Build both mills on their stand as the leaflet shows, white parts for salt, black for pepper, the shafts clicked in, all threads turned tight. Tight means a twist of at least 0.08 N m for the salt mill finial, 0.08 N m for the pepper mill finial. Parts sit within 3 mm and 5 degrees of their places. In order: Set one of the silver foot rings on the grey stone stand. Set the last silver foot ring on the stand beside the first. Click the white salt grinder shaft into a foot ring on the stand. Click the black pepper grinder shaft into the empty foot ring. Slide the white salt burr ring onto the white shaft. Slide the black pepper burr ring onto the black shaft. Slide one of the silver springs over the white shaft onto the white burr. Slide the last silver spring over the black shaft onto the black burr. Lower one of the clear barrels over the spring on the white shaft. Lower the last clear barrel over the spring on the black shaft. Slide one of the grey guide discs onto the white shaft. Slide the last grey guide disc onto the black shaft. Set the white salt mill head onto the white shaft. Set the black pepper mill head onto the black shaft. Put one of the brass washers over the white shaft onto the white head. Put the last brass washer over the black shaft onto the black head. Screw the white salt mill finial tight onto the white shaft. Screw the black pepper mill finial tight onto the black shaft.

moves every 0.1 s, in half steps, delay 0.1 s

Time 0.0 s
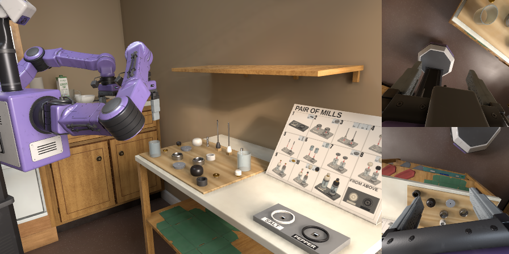C514 R456553499500600500417500556094e454536425 L408559566500600500583500444094e327495584

hold
R500494500 L500494500
R500480500e500482500 L500480500e500482500
R500462500e500464500 L500462500e500464500
R500446500e502450501 L500446500e500450500
R497440500e502448504 L498442499e498446499
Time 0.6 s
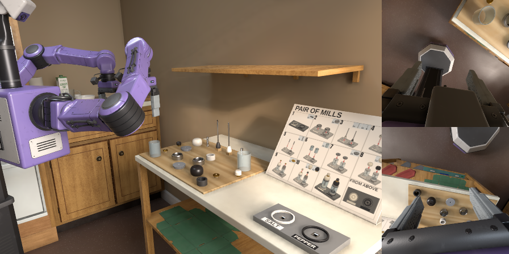C514 R456547499500600500417500556094e454530425 L408553566500600500583500444094e327490584

R497444500e502448504 L498444499e498446499
R500454500e498450499 L500454500e500450500
R500472500e496462495 L500472500e500464503
R500488500
hold
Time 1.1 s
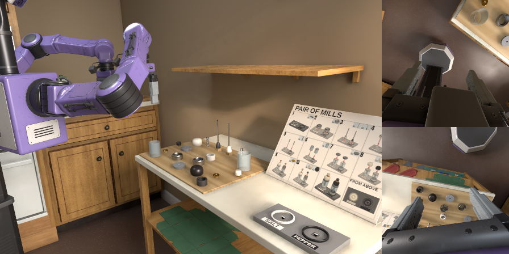C514 R456538499500600500417500556094e454521425 L408544566500600500583500444094e327480584

hold
hold
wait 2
B497500496
B490500485
B480501469
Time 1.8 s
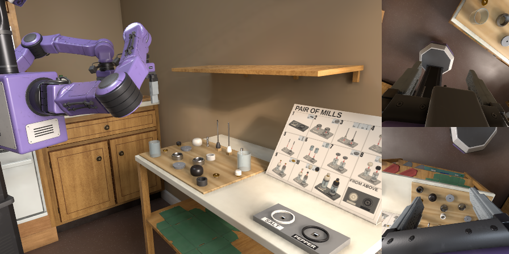C514 R456538498500600500418500557094e452521421 L409545566500600499583500444094e327480583

R497498490 B470501454
B462502443
L497496490 B457503435
B453503429
R497498500 B452503428
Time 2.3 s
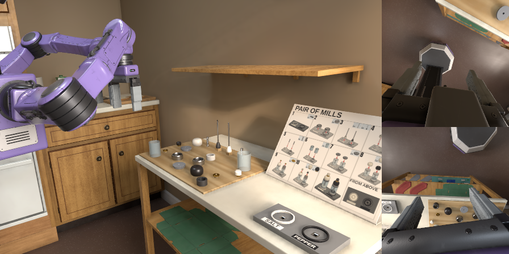C514 R444538459500600500430500572094e422521382 L411544535500600500570500428094e335480567

R497498500 B453503429
B456503433
B461502443
B468502454
R503500507 L503502507 B478501467
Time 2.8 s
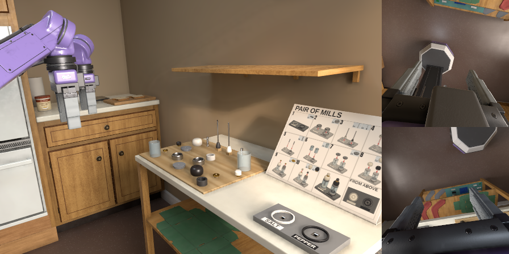C514 R418538416500600501449500586094e380521349 L404544497500600500551500414094e339480548

L504502508 B488501482
R507502507 B499500495
R507502507 L504502508 B510500497
L504502505 B521500494
B532500490
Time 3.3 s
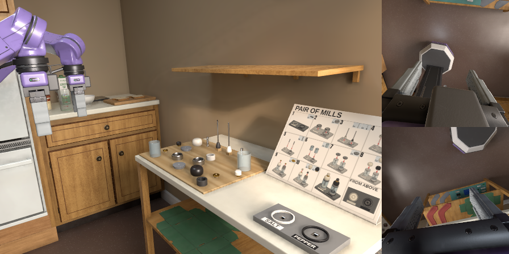C514 R414538411501600500454500589094e378521347 L404544493500600500547500412094e342480548

B542500486
B551499483
B558499481
B563499482
B566499482
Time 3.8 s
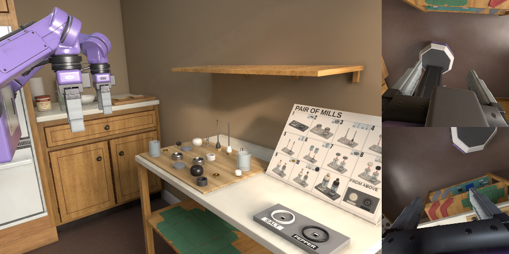C514 R434538417500600500458500591094e396521355 L429544499500600500542500409094e372480558

B568499481
B569499481
B567499481
B562499482
B556499484
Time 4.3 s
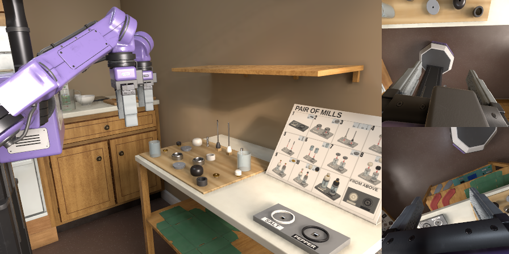C514 R464538423500600500465500594094e421521364 L464544505500600500535500406094e411480568

R496498499 B549499486
B541499489
B531500493
B520500496
hold
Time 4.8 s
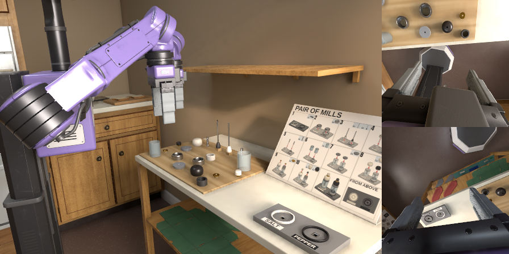C514 R483538426500600500469500595094e435521368 L486545508499600500531500405094e433480573

B502500508
B500500525
L498500503 B499500543
R505500506 B499500557
R504500508 B500500566
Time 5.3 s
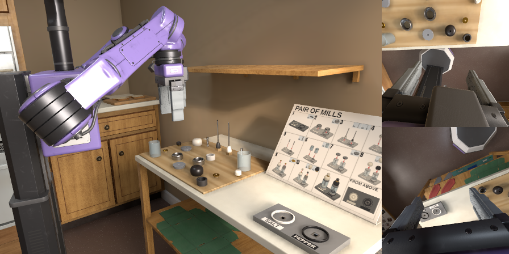C514 R488538434500600500461500592094e448521375 L484544517500600500539500408094e424480578

B500500567
L497498500 B500500561
B500500550
L500498497 B500500535
B500500517
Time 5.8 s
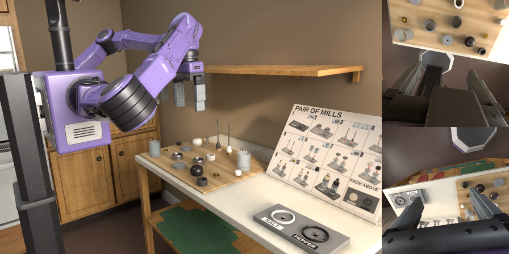C514 R498538461500600500442500581094e471521391 L476544540500600500559500419094e406480585

R500500497
R499500494 L501500496
hold
hold
hold
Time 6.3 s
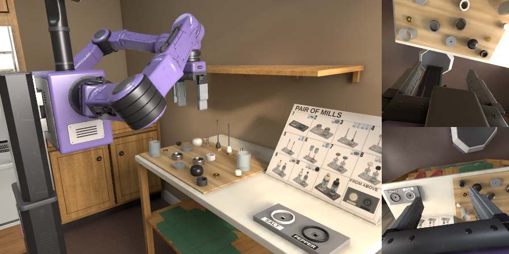C514 R498538461500600500441500581094e471521391 L476544540500600500559500419094e405480585

R496508519500504500500 L489494512
R491518540500508500500 L477484525
R486534568501514498500 L460474543
R483544591501518498500 L447466558
R479552605501520498500 L436460570
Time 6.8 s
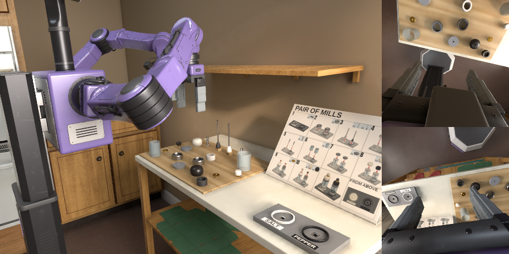C514 R497542469501600500446500584094e479522397 L471541545500600500559500419094e398478590

R480556611501522498500e576512576 L431454576e451488531
R478558614501522498500e574512586 L429452580e411484543
R478558614501522498500e570514596 L429454577
R478558614502522501500e563522601 L432458572
R478558614502522501500e555526610 L441462563
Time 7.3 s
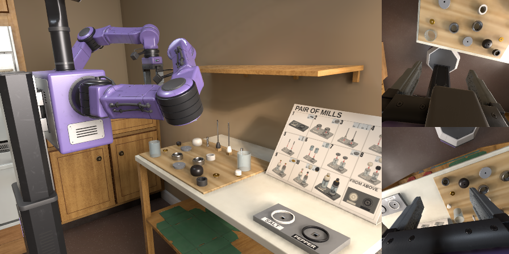C514 R492557497501600499463501593094e496526418 L454530564501600499559499419094e378475600

R478560614502522501500e545530613 L457472548
R479560613503522500500e535532613 L471480531
R479562613503522500500e525534613 L486490517
R479562613503522500500e516534612
R479564613502520501500e507538608
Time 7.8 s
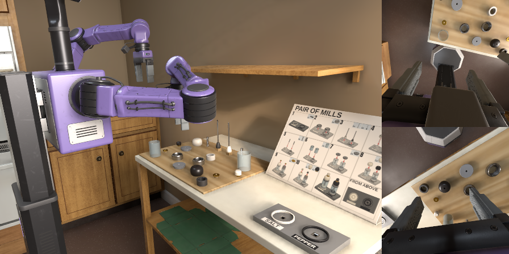C514 R487571523500600499480501598094e504533444 L448526571500600499559499419094e370476603

R480566611502520501500e497542608
R480568611502520501500e490542601
R480570608503522500500e482542598
R479574605503522500500e475542595
R480578601503520500500e468546587
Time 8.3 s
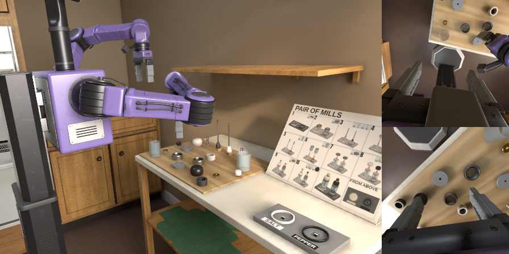C514 R483585546499600499495501600094e502542468 L448526571500600500559500419094e370475603

R482580588503518500500e464546575
R486580571503514500500e465544561
R492568546502510497500e473538535
R497550525
R499528509
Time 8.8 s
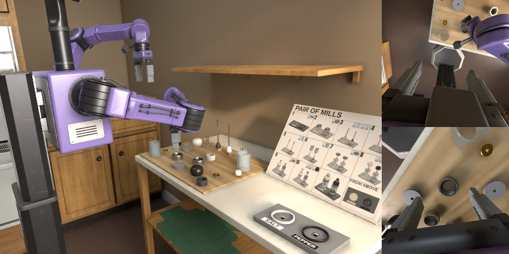C514 R479602563500600499507501600094e495551481 L448526571500600500559500419094e370475603

R500512503
R500504500502500501500
hold
hold
R500512500500500500480
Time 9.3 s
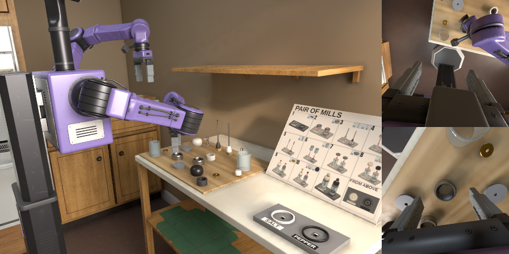C514 R479604564500600500507500600094e494551481 L448526571500600500559500419094e370475603

R501526498
R501540498e492522497
R503546500e490526498
R502542501e490524498
R500530500
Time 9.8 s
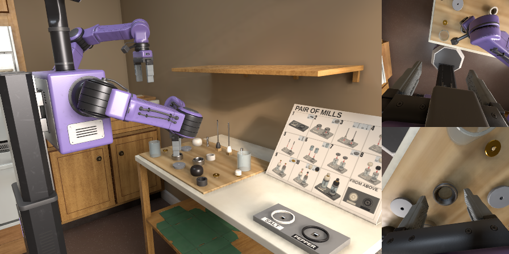C514 R480612564500600500507500600074e493556481 L448526571500600500559500419094e370475603

R498516499
R500506500
hold
hold
hold
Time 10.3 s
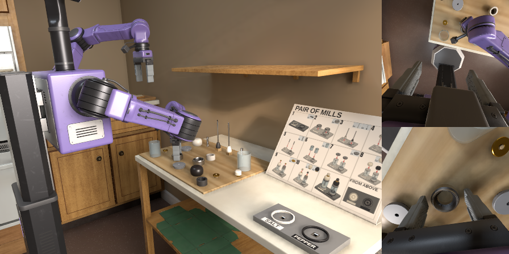C514 R480615564500600500507500600074e492557481 L448526571500600500559500419094e370475603

R500500500500500500466
hold
hold
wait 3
R501478496
R504458488
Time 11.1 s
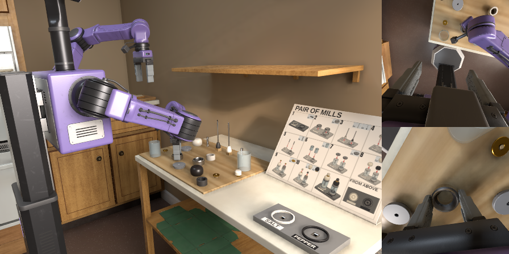C514 R480615564500600500507500600053e492556481 L448526571500600500559500419094e370475603

R518442461500504500500e527474462
R530442430499508502500e534476434
R545448402499512502500e538476404
R552456388499512502500e535474388
R557466384499514502500e527472382
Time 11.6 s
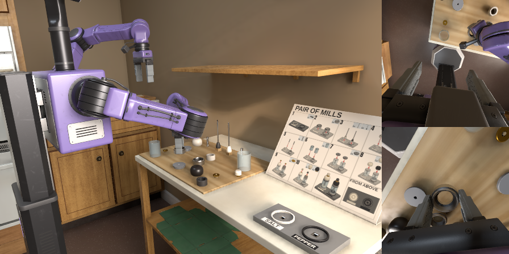C514 R486603550500600501512499599053e500550464 L448526571500600500559500419094e370475603

R560474383499514502500e515476381
R563478383498516503500e505476381
R566484382498516503500e495476382
R570488383497518500500e487474386
R572492384497520500500e478476392
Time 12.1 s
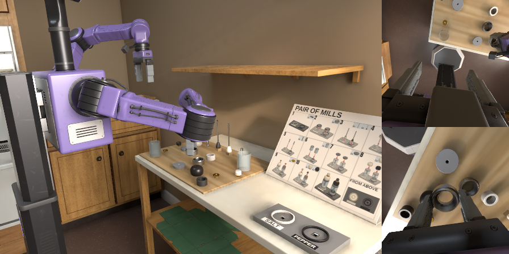C514 R500597524498600501523499597053e501545437 L448526571500600500559500419094e370475603

R573496385498520499500
R575500387498520499500
R576504389498520499500
R577506391500520500500
R577508391500520500500e461476431
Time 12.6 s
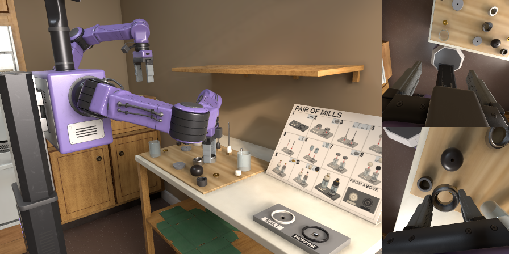C514 R517597498499600501539500592053e494537415 L448526571500600500559500419094e370475603

R576510389498520499500
R574510388498518499500
R574510388498518499500
R572512387498516499500
R570512388498516499500
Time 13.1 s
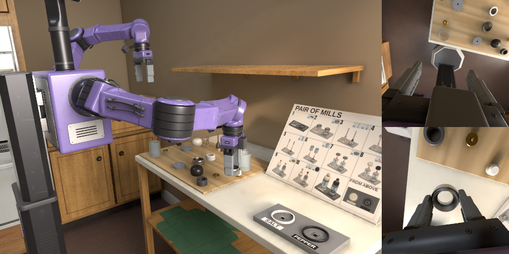C514 R534599472499600501552500585053e486532404 L448526571500600500559500419094e370475603

R568514386498514499500
R566512385500514497500
R565514384500514497500
R562514385500512497500
R554516392498512499500
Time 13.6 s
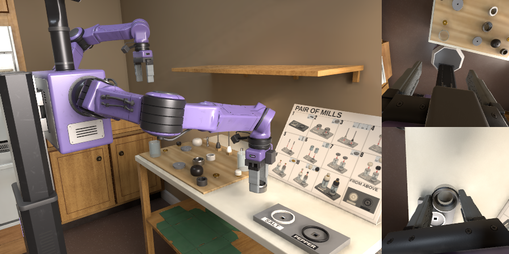C514 R550602445500600500561500579053e482529399 L448526571500600500559500419094e370475603

R549516403498510499500
R536516425
R524516448500504500500
R512512476
hold
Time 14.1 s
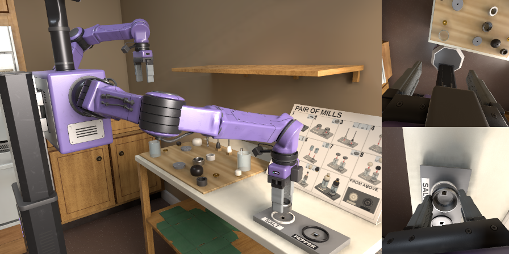C514 R559607426499600500566500575053e483530400 L448526571500600500559500419094e370475603

R500500500
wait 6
R499498502
hold
hold
hold
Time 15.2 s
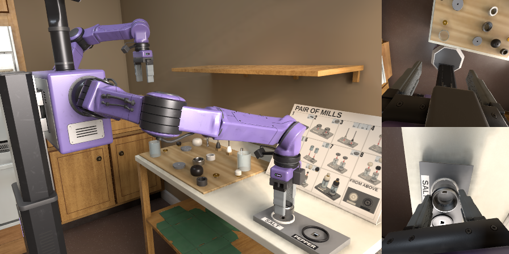C514 R559607427500600500566500575053e483530400 L448526571500600500559500419094e370475603

R499514502
R497526500
R496528502
R496518502
R499510502
R501506498
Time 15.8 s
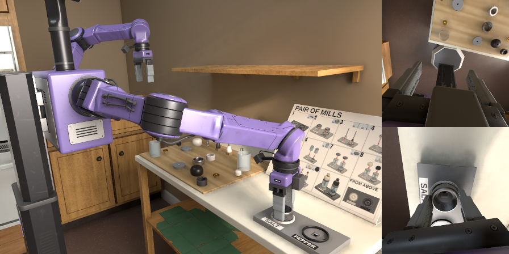C514 R559611427500600500566500575053e483531401 L448526571500600500559500419094e370475603

hold
R500504500
hold
R500504500
hold
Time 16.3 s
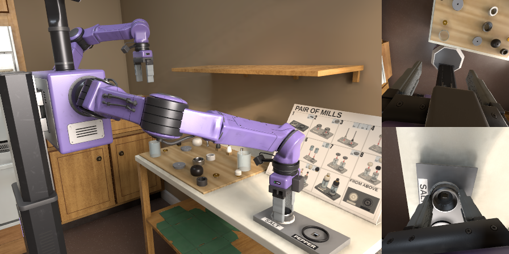C514 R559612427500600500566500575053e483531401 L448526571500600500559500419094e370475603

hold
hold
R500502500500500500513
hold
hold
hold
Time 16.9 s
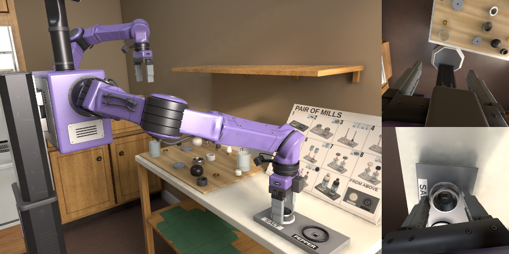C514 R559612427500600500566500575066e483531401 L448526571500600500559500419094e370475603

hold
hold
R499478502500500500508
R497456508
R485432528502498501500
R472424554503496502500
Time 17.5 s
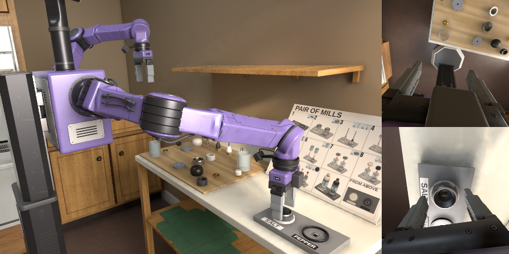C514 R558606428500600500566500575074e482529400 L448526571500600500559500419094e370475603

R457432582504494505500
R449448601504494505500
R441470615504494508500
R437484620506492509500
R436496622507492510500
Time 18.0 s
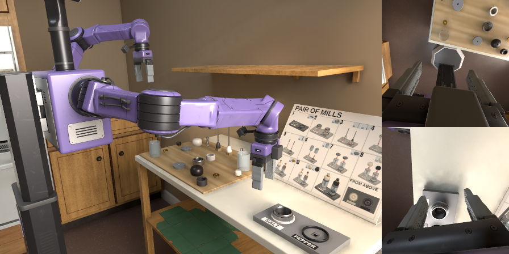C514 R546595451496600503562500578074e482528400 L448526571500600500559500419094e370475603

R438502623507492510500
R439510621507492510500
R439512621507492510500e531526539
R439516621507492510500
R439516621507490510500
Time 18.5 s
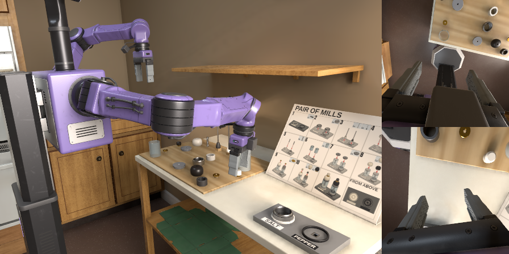C514 R532597479488599508557500582074e489533408 L448526571500600500559500419094e370475603

R440514619506490509500
R440512619506488509500
R443510619504488508500e535528571
R445506620505486506500e532532579
R445504620504486505500e529532587
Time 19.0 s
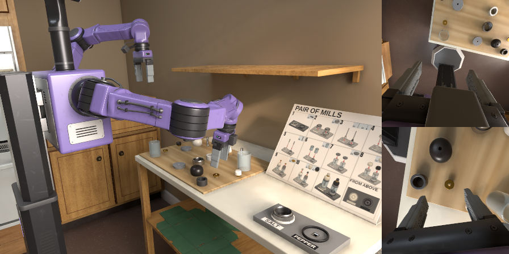C514 R519600507480597510549501587074e498539424 L448526571500600500559500419094e370475603

R444500622504484505500e526526592
R445498620503484502500e523520599
R446498618503484502500e516516602
R449500611502484501500e508516599
R454504600502486501500
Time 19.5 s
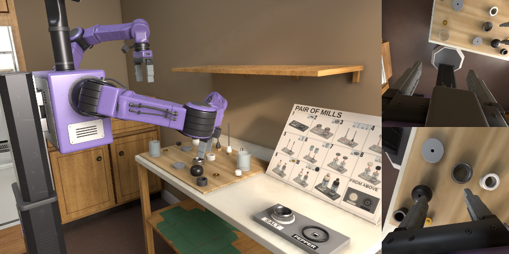C514 R506600534476597509538501593074e503544447 L448526571500600500559500419094e370475603

R465512573503490500500
R479518547503494500500
R491514520
R497508508
R500502500500500500500
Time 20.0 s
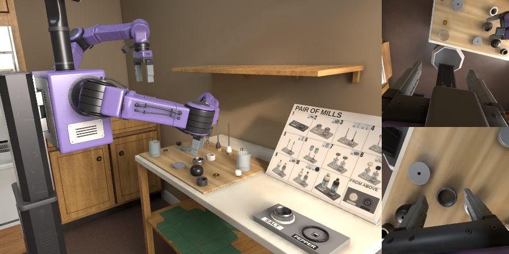C514 R501603545475597509533500594074e502546457 L448526571500600500559500419094e370475603

hold
hold
R500512500
R500526500
R498542499e493524503
R498548499e492528501
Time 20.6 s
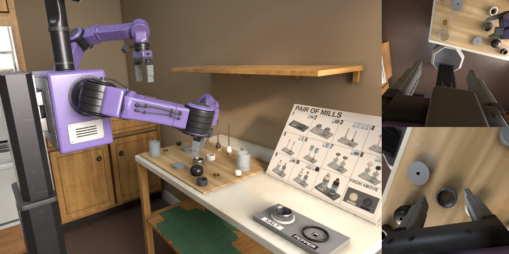C514 R501606545475597508533500595074e502547458 L448526571500600500559500419094e370475603

R497542500
R499530502
R500516500
hold
hold
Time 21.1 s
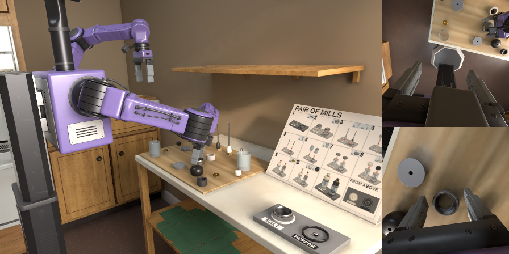C514 R501613545475597508533500595074e501551458 L448526571500600500559500419094e370475603

R500500500
hold
R500500500500500500466
hold
hold
hold
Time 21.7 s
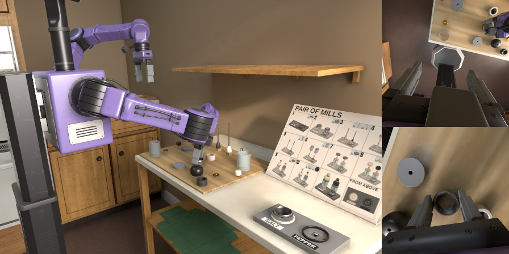C514 R501613545475597508533500595052e501551458 L448526571500600500559500419094e370475603

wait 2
R500478500
R503458495500496500500
R516442474500484500500e508476481
R528442454500472500500e507476469
R539452434500462500500e506480460
